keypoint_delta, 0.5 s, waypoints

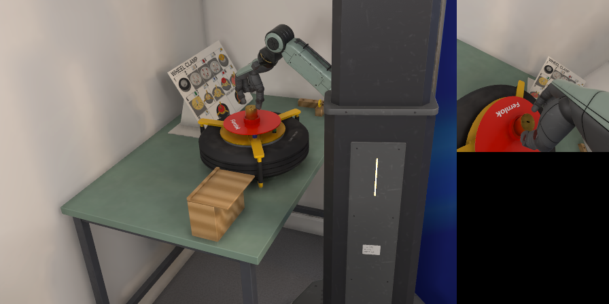R 20 675 1597, 0 100 1, -68 0 73, 31, tips 19 22 149, 19 90 150, 8 54 79, -14 50 71. Base. Camera 1647, -4 47 88, 100 8 0

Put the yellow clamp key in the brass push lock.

R536506545490499514515499486t500513500i502488500m500499510r500499509 B500500500
